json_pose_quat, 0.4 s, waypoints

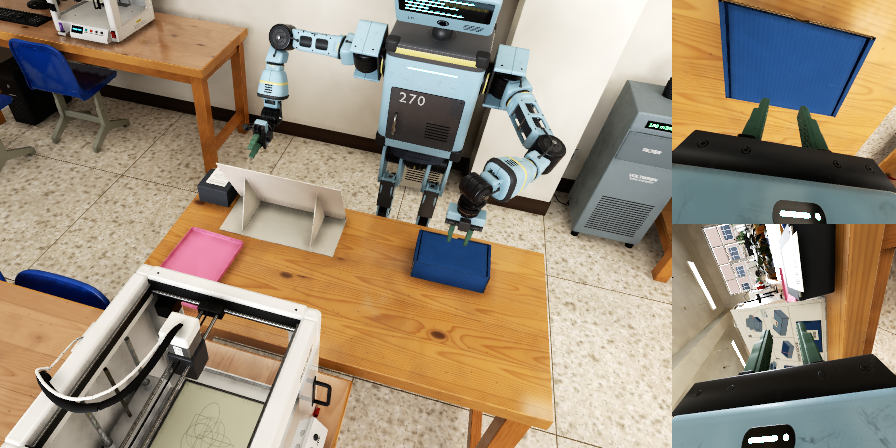R 288 -603 127, 98 1 -18, -18 -3 -98, 34. L 537 211 171, 0 -1 -100, -1 100 -1, 40. Base. Camera 1670 99 1219, -70 -18 -69, -30 95 6
{"right": {"position": [0.288, -0.603, 0.127], "rotation": [0.449, -0.553, 0.535, -0.455], "gripper": 0.034}, "left": {"position": [0.537, 0.211, 0.171], "rotation": [0.001, 0.005, -1.000, 0.006], "gripper": 0.040}, "base": [0.000, 0.000, 0.000]}

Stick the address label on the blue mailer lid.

{"base": [-0.001, -0.049, 0.005]}
